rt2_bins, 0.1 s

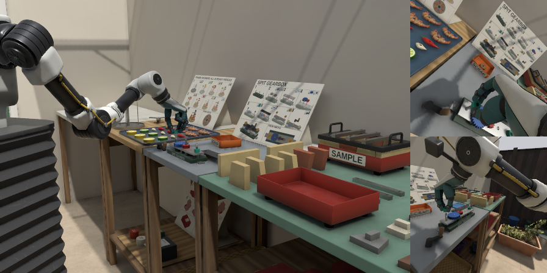R 615 -299 93, 0 0 -100, 80 -60 0, 11, tips 15 32 124, 24 58 125, 6 60 125, -10 42 56, -22 42 51. Base. Camera -783 -1009 386, 90 38 -20, 38 -92 -1

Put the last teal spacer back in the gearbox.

0 128 128 127 128 128 128 255 128 128 128 128 128 128 128 128 128 128 128 128 128 128 128 128 128 128
